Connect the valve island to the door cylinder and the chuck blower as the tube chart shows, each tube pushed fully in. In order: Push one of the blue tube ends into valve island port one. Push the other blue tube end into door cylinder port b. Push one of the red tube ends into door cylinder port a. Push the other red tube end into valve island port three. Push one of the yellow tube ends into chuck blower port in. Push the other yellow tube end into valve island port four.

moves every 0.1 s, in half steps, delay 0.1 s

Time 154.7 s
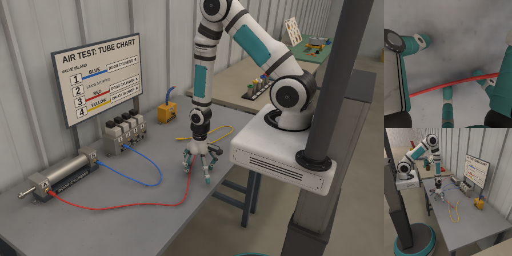C530 R512693503500600500400500500084t500446646i613463629m531538645r471538645l387463629e522530496

R480518502t500492501m507517502r490517502
R482510503t500490500m511524501r487523501
R487498502t500489500m514527501r485527500
R495478503t500492499m513523499r487523498
R500456503t500501500m509515498r497506499
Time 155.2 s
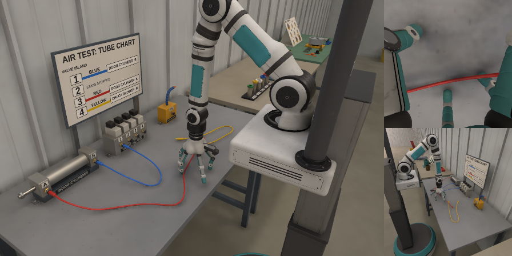C530 R508693503499600500400499500120t500431647i613463629m538554647r459556647l387463629e521530495

R506444502t500505500m498495500r504493501
R507446504t500505500m495489501r506490501
R506464505m494488501r505492501
R503486503t500501500
hold
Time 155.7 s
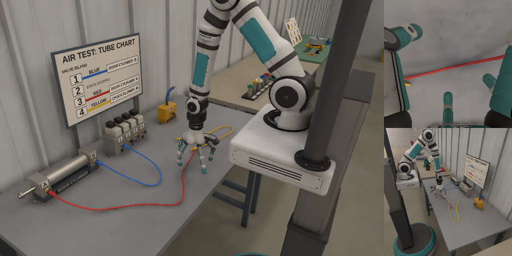C530 R508681504500600500400500500120t500433647i613463629m540556647r460555646l387463629e529520491

hold
R509494526500516500500t500497500
R516490553500536500500t500500499m498497500r502497500
R522488573500556500500t500504500m496494500r504494500
R525490582500566500500t500508500m494492500r506492500
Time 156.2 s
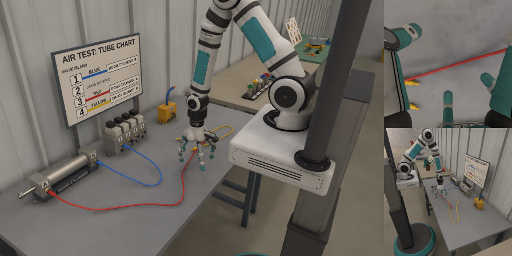C530 R509680509500600500401500513117t500432646i613463629m539553647r461553647l387463629e532520494

R525490582500572500500t500510500m493491500r507491500
R524490580500574500500t500509500m493490500r507490500
R523492578500572500500t500507500m493490500r507490500
R523492575501572498500t500507500m493490497r507490497
R523494575501572498500t500508500m493491493r507491493
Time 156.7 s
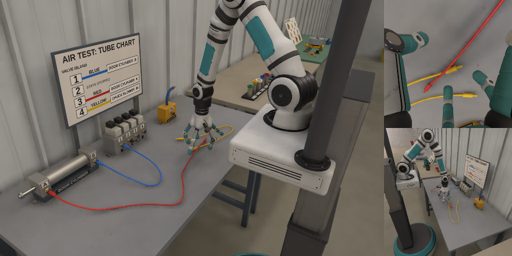C530 R515678531500600499429500571086t500445646i613463629m529540647r471540647l387463629e540520504

R523494578503572500500t500510499m493491489r507491489
R524498580502572501500t500511495m494491489r506491489
R522500582500568500500t500511491m495492493r505492493
R521508568500554500500t500510489m498497497r502497497
R515514550501538498500t500510491m498498499r502498499
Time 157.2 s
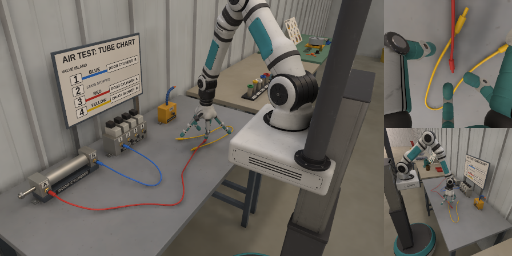C530 R520677553500600499489500599052t500461641i613463629m518525634r482525634l387463629e546524513

R509510523501520498500t500507497m498498498r502497498
R503502505t500505501i496502504m494492496r506492496l502501502
R501498498502502501500t500496502i500501500m500499500r500499500l500500499
Rt500499498i501500499
Rt500501497
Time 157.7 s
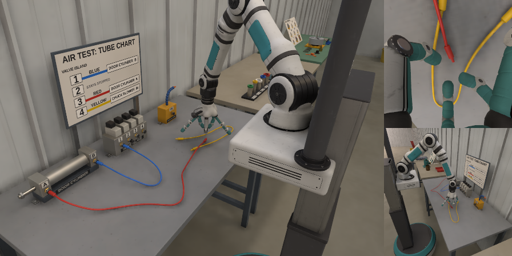C530 R522680559500600500507500600036t500471635i611464631m514519631r486519631l389464631e547527517

Rt500505496i499500501m498497498r502497498l499500499
Rt500502499i501500500m500501500r500501500
R500498497
hold
Rt500500501m501501501r499501501
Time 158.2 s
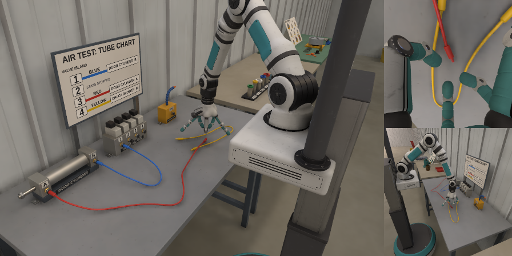C530 R522679559500600500507500600038t500472632i613464629m516521632r484521632l392465633e547527517

Ri501499498
hold
Ri503499497
R511496509500494500500
R526492525500482500500
R548488546500466500500
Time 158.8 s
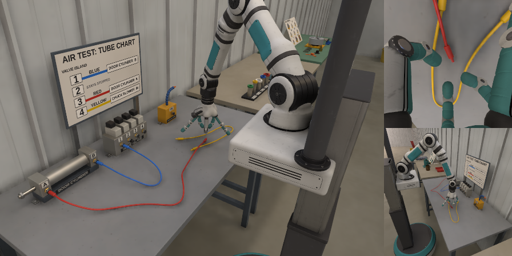C530 R523679560500600500506500600040t500472633i611464631m516522633r484522633l392465633e547527517

R566490564500452500500i502499498
R576492575500440500500
R576496575500436500500i501500499
R574498573501434498500
R574498573501432498500
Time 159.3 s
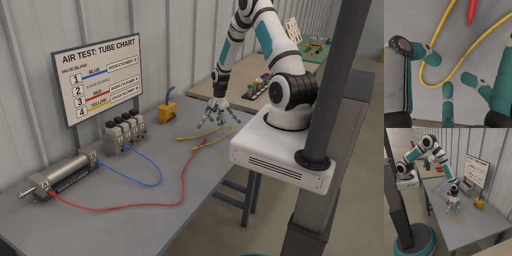C530 R539677577500600499461500592040t500472633i613463629m517522633r483522633l392465633e557530524

R574500573501434498500
R575502572500438500500
R565506563500450500500
R548510546503464500500
R528508526503480500500
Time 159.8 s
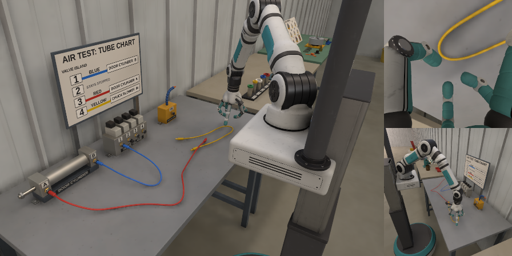C530 R558678597500600499418500557040t500472633i613464629m517522633r483522633l392465633e568538533

R512502508501492498500
hold
R500498497
hold
R500514497
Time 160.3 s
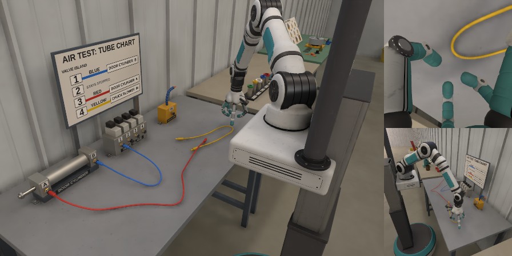C530 R561680601500600500412500548040t500472633i613464629m517522633r483522633l392465633e570540534

R500540494500498500500
R500558494500496500500
R498560496
R500550494
R501536496
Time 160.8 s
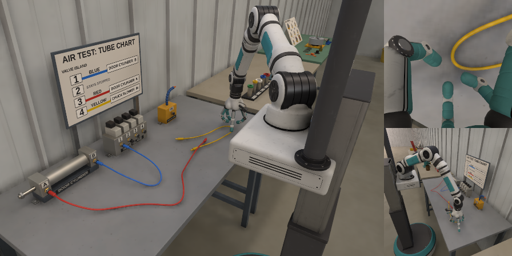C530 R561691600500600499412501547040t500472633i613464629m517522633r483522633l392465633e569548538

R501522496
hold
hold
hold
hold
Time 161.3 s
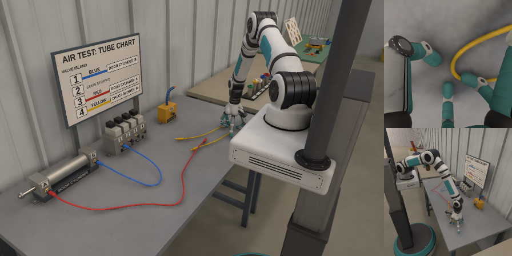C530 R561696600500600500412500547040t500472633i613464629m517522632r483522633l392465633e569552540

R501500498
R501502498t500502500m499499500r501499500l496498496
R500502497t500505500m497496500r503496500
R500502497t500505500
Rt500505500r503496500
Rt500504500m497496500r503496500
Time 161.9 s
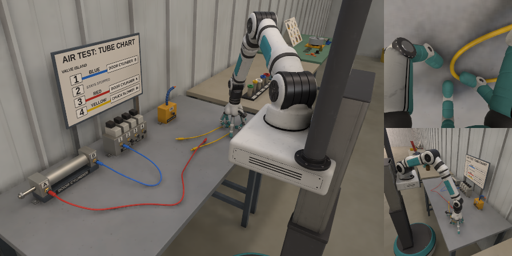C530 R561697600500600500412500547033t500476633i613464629m515520632r486520632l390464632e569552540

Rt500504500r503496500
Rt500504500m497497500r503496500
Rt500504500m497497500r503496500
Rt500504500m497497500r503496500
Rt500504500m497496500r503496500
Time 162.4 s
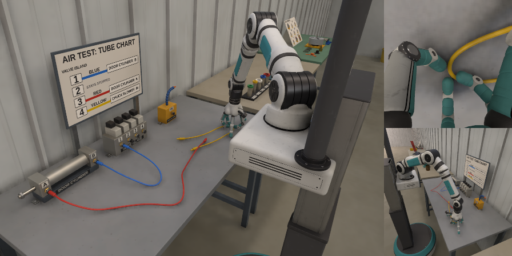C530 R561697600500600500412500547020t500483632i613464629m512516632r490514632l390464632e569552540

Rt500504500r503497500
Rt500504500m497496500r503496500
Rt500505500m497496500r503496500
Rt500500499m497496500r502498500
Rt500505497i499500501m497496497r503496497
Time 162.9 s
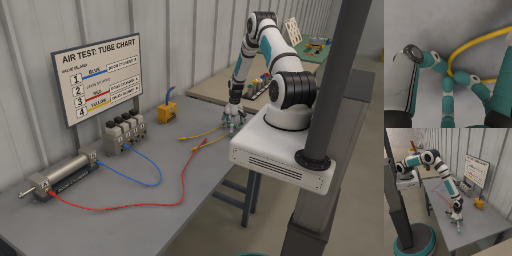C530 R561697600500600500412500547012t500487634i613464629m510513634r492511634l390464632e569552540

Rt500512490i495501504m493491491r507490491l500501500
Rt500519484i494502505m489486486r511486485l503501502
Rt500519483i494502505m489486486r512484484l505502504
R501500496t500517485i494502505l506502505
R501494496i494502505l506502505
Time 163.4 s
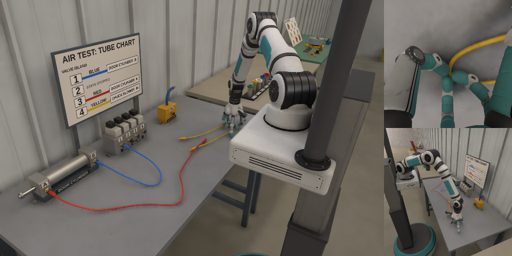C530 R561697600500600500412500547007t500491631i608465633m508509632r492509632l393465634e569552540

R500488497i494502505
R500490497t500517484i494502505l505501504
R500494497i494502504m490487487
Ri495501503
hold
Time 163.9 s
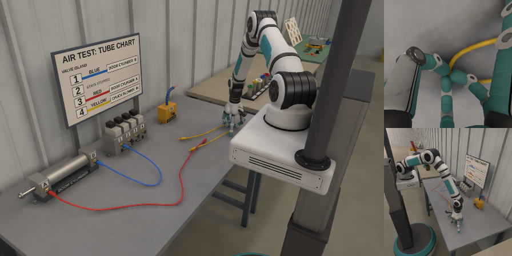C530 R561695600500600500412500547006t500491632i601467639m507508631r491508632l399467639e569551540

Rt500518483i495501503r514486485
Ri495502503
R511494509i495502503r515486485
R526488528r515486485
R545486546i495501502
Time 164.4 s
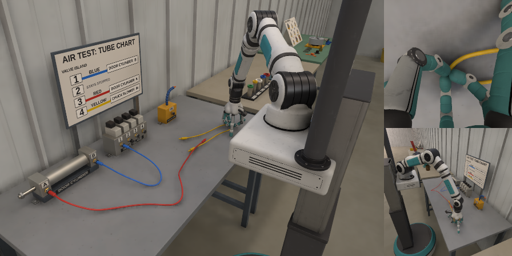C530 R561695601500600499412501547004t500492632i597469641m506507631r490507632l400467640e569551540

R557488559t500517483i496501502m490488486l501501501
R561492565i497501502
R561496565503500500500i496501502
R561500565i498501501
R561502565
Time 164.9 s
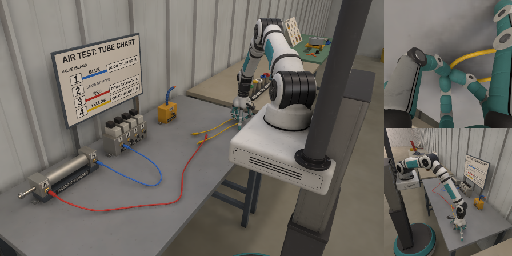C530 R575693617500600500412500547003t500492632i591470645m506507631r490507632l400468640e577559544

R554506557i499500500
R543510542
R525510524
R511504509
hold
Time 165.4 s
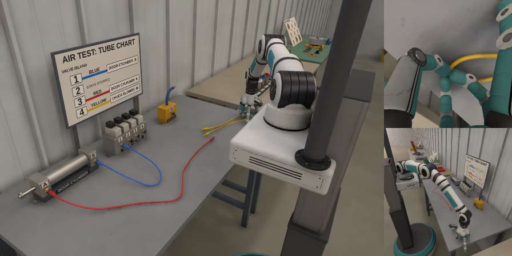C530 R587695631500600500412500547003t500492632i594471643m506507631r490507632l401468640e584574547

hold
Ri495500502
Rt500514486i497499501m492490489r513488487l498499499
Rt500508492i504497497m495494494r509494493l493497494
R500492497500498500500t500496499i510495494m501503500r503503499l493497494
R500478497t500496500i510495493m500502501r503502500l487496489
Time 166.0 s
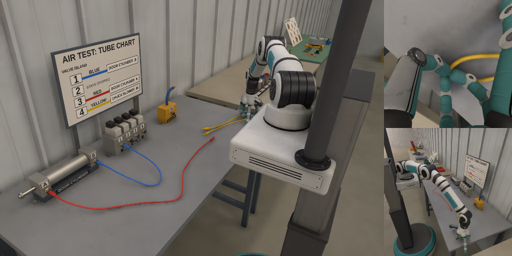C530 R588695631500600500412500547004t500492632i596470641m506507632r490507632l400467640e584575547

R500456497t500492501i512495491m502506501r501506500l487496489
R500440497t500491502i509497492m503508501r498509501
R500430497t500490501m506511500r496512500l496499496
R500434497t500490500m507511500r493511500
R500456497t500491500m506508500
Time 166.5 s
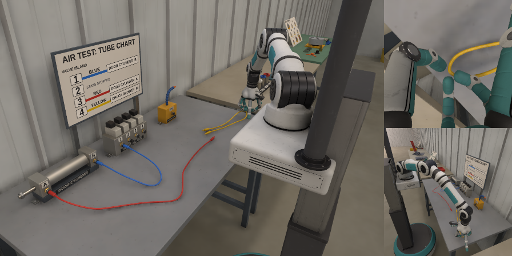C530 R588684631500600500411500547022t500481633i611464631m511516633r490516633l387463629e584566545

Ri502499498m503504500
Rt500497500r498501500
hold
R497496495500502500500i504499496
R482496474500510500500
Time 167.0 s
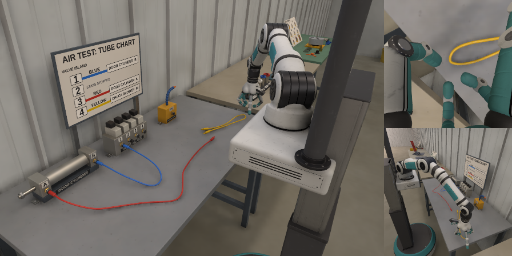C530 R587679631500600499411500546040t500472633i609464632m516523633r484523633l388464629e584562544

R462494449500518500500
R440494425500530500500i503499498
R426492408500542500500
R419492400500548500500i503499497
R419492400500552500500
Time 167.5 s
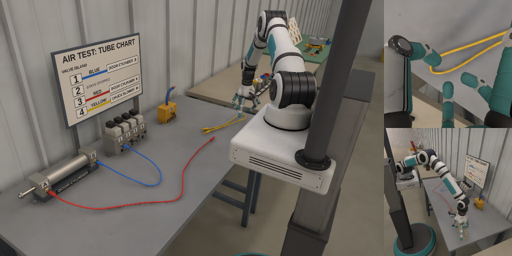C530 R576678617500600500424500565040t500472633i611464631m516523633r484523633l388464629e578548539

R419494400500554500500
R419496400499556502500
R419496400499556502500
R419496400499556502500
R418496399500556500500
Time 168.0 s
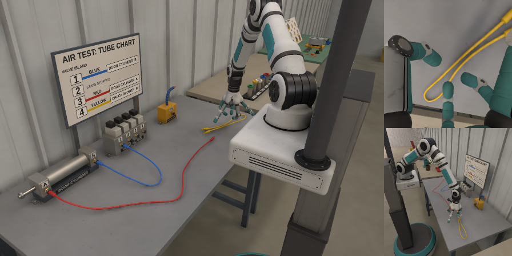C530 R554677590500600500465500594040t500472633i613463629m516523633r484523633l388464629e566533529

R419498400500554500500
R421502401499548502500
R426506408499544502500
R442512427499534502500
R460514451499522502500
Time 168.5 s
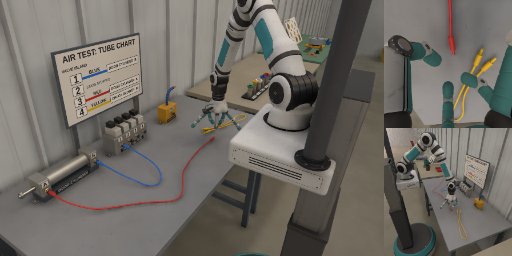C530 R533677564501600500512500599040t500472633i613463629m516523633r484523633l388464629e553526518

R482510474
hold
hold
hold
hold
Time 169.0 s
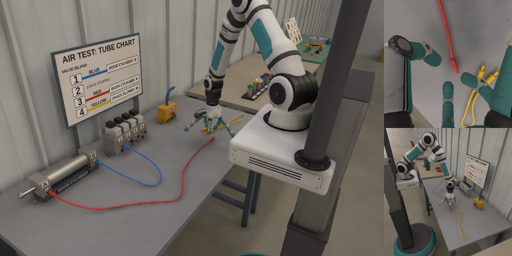C530 R528680557500600500521500598040t500472633i613463629m516523633r484523633l388464629e549526517

hold
R503524497500496500500
R507552495500492500500
R510564495
R507558498502496501500
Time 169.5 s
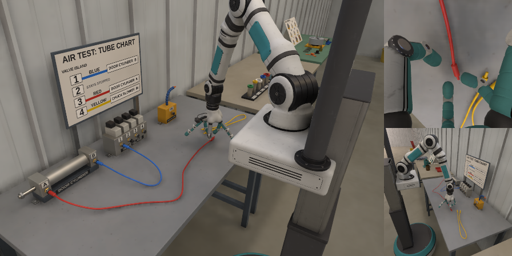C530 R528687556500600499518501598040t500472633i613463629m516523633r484523633l388464629e548530520

R503546497502496501500
R503532497
R503514497
R501502498
hold
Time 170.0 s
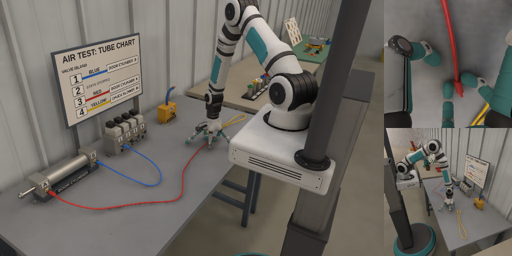C530 R529696556500600500516500599040t500472633i613463629m516523633r484523633l388464629e545538525

hold
R500502500
R500506500t500502500m499498500r501498500
Rt500505500m497496500r503496500
hold
Rt500504500m497496500r503496500
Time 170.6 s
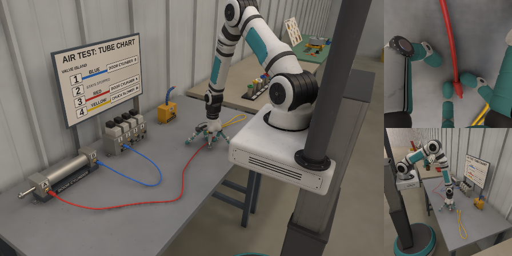C530 R529697556500600500516500599036t500474632i613463629m515521632r485521632l388464629e545538525

Rt500504500m497496500r503496500
Rt500504500m498496500r503496500
Rt500504500m497496500r503496500
Rt500504500m497496500r503496500
Rt500504500r503496500
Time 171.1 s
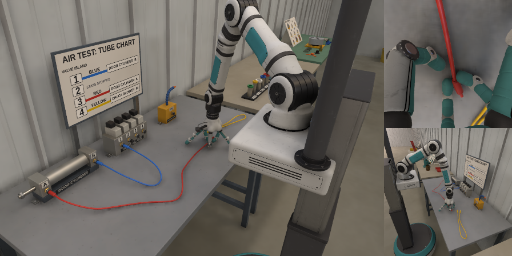C530 R529697557500600500516500599023t500481632i613463629m512516633r488516632l388464629e545538525

Rt500504500m496496500r504496500
Rt500504501
Rt500505501m495496500r505497500
Rt500505500m495496499r505496499
Rt500506499m494496499r506496499
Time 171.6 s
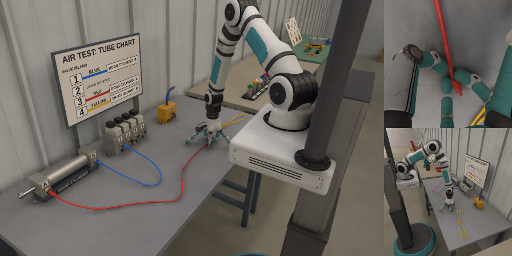C530 R529697557500600501516500599014t500487633i613463629m511512634r489512633l388464629e545538525

Rt500506499m494496499r506496499
Rt500506500m496500499r507496499
Rt500506499
Rt500500499r508496499
Rr508496501
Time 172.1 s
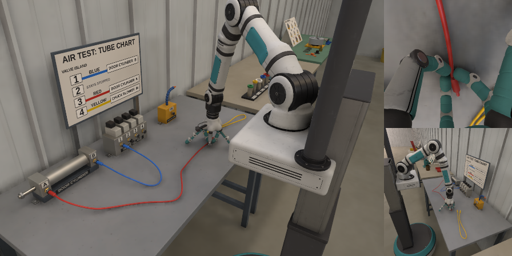C530 R529696557500600501516500599006t500494634i613463629m511511634r491507634l388464629e545538525

Rt500499499m497499498r507496500
Rr507496500
Rr507497499
Rt500504497i499500501m494497497r505498497
Rt500512490i496501504m490492491r509493491l504501504
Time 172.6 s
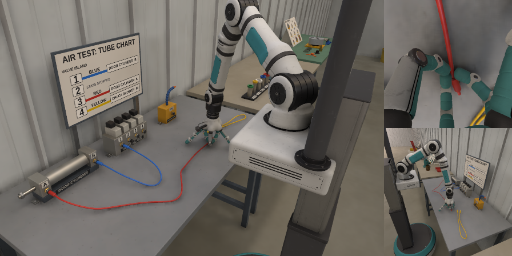C530 R529696557500600500516500599004t500492634i613463629m512511634r494502634l388464629e545538525

Rt500518483i494502505m486487485r513488484l506502505
Rt500518482i494502505m486486484r514487483l506502505
Ri494502505l506502505
R502498494i494502505l506502505
R502490494
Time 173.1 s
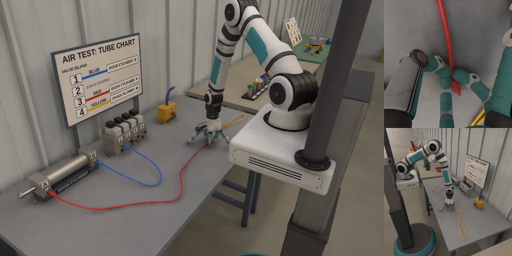C530 R529697557500600500516500599002t500494632i607465634m510510633r494502633l392465634e545538525

R503478497i494502505l506501505
R501464498t500516484i494502504m488487486r514488485l506502504
R500452500t500513488i495502504m490490490r512491489l506502504
R501452498t500509492i495501503m492493493r510493493l507502504
R501468498t500508493i496501502m492494494r509494494l506502504
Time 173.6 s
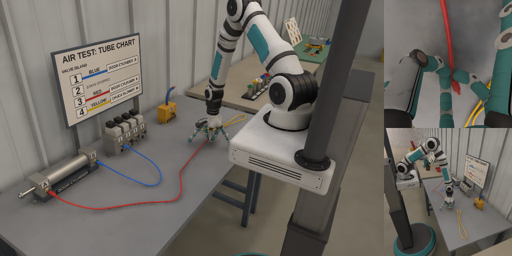C530 R529690556500600500516500599002t500494632i599468640m510510633r494502633l401468640e547533522

Ri498500501
Ri498501501
Rt500509492i498501501m492493493l500500499
Rl498499499
R497494495500494500500i498501501l499500499
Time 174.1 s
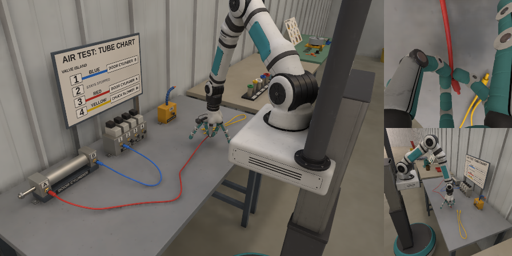C530 R529686556500600500516500599002t500494633i595469643m511510633r494502634l407470644e548530520

R480488486500478500500i498501501l501500500
R461486472500460500500l499500499
R439490451500442500500i498500501l501500500
R422494437500430500500m491493492r510493492l503501501
R418496436500426500500t500512490m490491491r511492491
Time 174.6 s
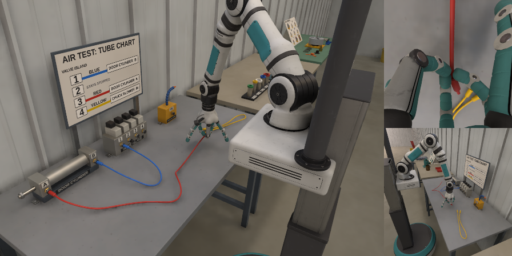C530 R521684550500600500488500599002t500494633i592470644m511510633r494502634l406470643e543528515

R420496443500426500500t500513488m489490489r512490489l504501502
R421496451499426502500t500515486m488488488r513489487
R418498457499426502500t500517484m487487486r514487485
R412498465499426502500t500518482m487485484r515486483
R404500477500426500500
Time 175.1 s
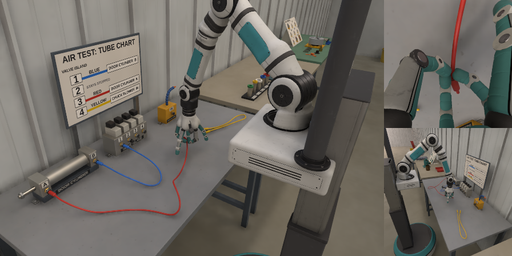C530 R499683535500600500427500569002t500494633i591470645m510510633r493502634l411471645e530529505

R396500493500426500500r516486483
R400498507499436502500
R421498519499460502500
R451498521499482502500
R478498513t500516484i499501500m488487486r514488486l501500500
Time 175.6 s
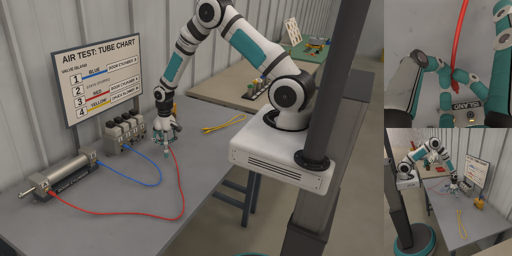C530 R473684534501600500401501517002t500494633i591470645m510510633r493501634l411471645e519536501

R496498505500498503500t500512489i498501501m490490490r512491490l503501501
Rt500509492i497501501m492493493r510494493l503501501
Rl501500500
Rl499500500
R499500502502502501500
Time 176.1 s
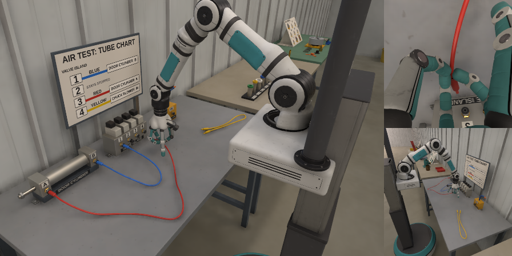C530 R470684535500600500401500514002t500494633i588471646m510510634r493502634l414472646e519538501

R481508507504502511500i501500499l498500499
R461518512506502524500
R456520515507504529500m492492491r511493492
R457516516508506528500t500512489m490490490r512491490
R467510517507504522500t500514487m489489488r513490488l499499500
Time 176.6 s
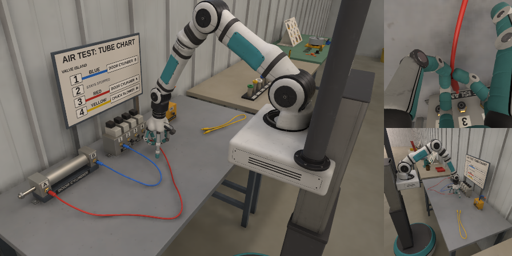C530 R462687537486599503402486516002t500494633i588472645m510510634r493502634l412472645e518540503

R478504513505502515500t500515485m488488487r514488487
R488498508504502508500m489488487r514489487
Rt500511490i498500501m491491491r512492491l503501501
R500498500500500503500t500509492m492493493r510494493
R503498500i500500501m492493492l501500500
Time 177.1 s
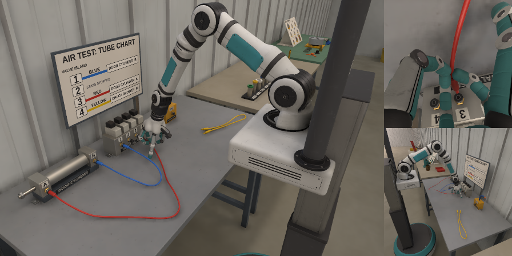C530 R456688540475597508405474517002t500494633i588471645m510510634r493501634l411471645e517542503

Ri501500500
Rl498500499
hold
Rl499500500
R504498501i501500499
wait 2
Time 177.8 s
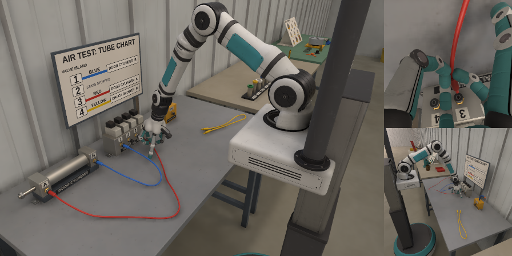C530 R456688540474596508405473517002t500494633i588471646m510510634r493501634l411471645e517542504

hold
R496494505
R491490508502500501500
R491492508
R492496506
R495500506
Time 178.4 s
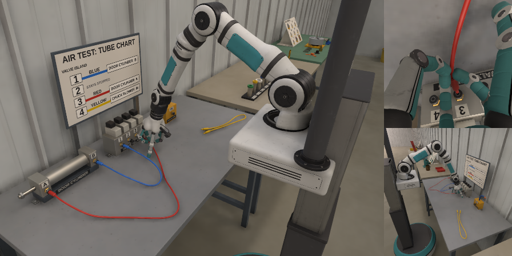C530 R455687541474596508405473517002t500494633i589471645m510510634r493501634l411471645e517542504

R496502505
R496502505
R496500505500500503500
R497498503
R500494503502500504500
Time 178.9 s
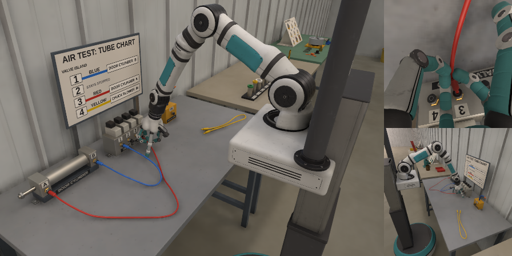C530 R452688543473596509405472517002t500494633i589471645m510510634r493501634l411471645e516543504

R497490503505500507500
R497488503506498508500
R495490503506498508500t500511490m491492491r511493492
R496492505506500508500t500512488m490490489r512491490
R496492505t500514487m489489488r513490489
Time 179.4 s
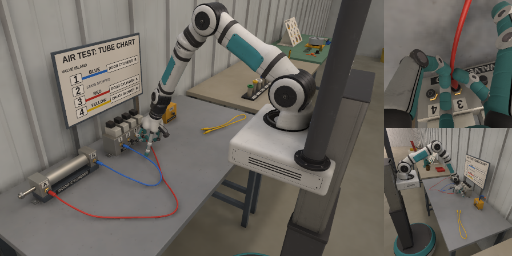C530 R452686543468594512407467515002t500494633i589471645m510510634r493501634l411471645e517542504

Rt500516485m488488487r514489487
Rt500518483m487487485r515487485
Rt500519481m487485483r516486483
hold
hold
